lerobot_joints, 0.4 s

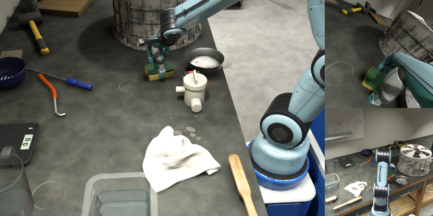R joints 35 -20 37 113 -50 30 79, 619 -337 36, 0 0 -100, 27 -96 0, 82, tips 18 6 148, 25 105 149, 5 106 149, -15 106 145, -33 108 129. Camera 641 765 781, -3 -76 -65, -100 5 -1
{"j1.pos": 35.1, "j2.pos": -19.6, "j3.pos": 36.8, "j4.pos": 112.8, "j5.pos": -50.4, "j6.pos": 29.6, "j7.pos": 79.3, "grip.pos": 72, "thumb_x.pos": 17.8, "thumb_y.pos": 6.1, "thumb_z.pos": 148.5, "index_x.pos": 25.0, "index_y.pos": 105.5, "index_z.pos": 148.8, "middle_x.pos": 4.8, "middle_y.pos": 105.6, "middle_z.pos": 149.1, "ring_x.pos": -14.7, "ring_y.pos": 106.3, "ring_z.pos": 144.7, "little_x.pos": -32.8, "little_y.pos": 108.2, "little_z.pos": 129.2}

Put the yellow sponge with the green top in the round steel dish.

{"j1.pos": 35.1, "j2.pos": -19.8, "j3.pos": 37.5, "j4.pos": 112.7, "j5.pos": -51.3, "j6.pos": 29.2, "j7.pos": 80.5, "grip.pos": 71, "thumb_x.pos": 17.9, "thumb_y.pos": 5.8, "thumb_z.pos": 148.5, "index_x.pos": 25.0, "index_y.pos": 103.1, "index_z.pos": 149.3, "middle_x.pos": 4.8, "middle_y.pos": 104.2, "middle_z.pos": 149.1, "ring_x.pos": -14.8, "ring_y.pos": 104.7, "ring_z.pos": 144.7, "little_x.pos": -32.8, "little_y.pos": 105.8, "little_z.pos": 129.9}
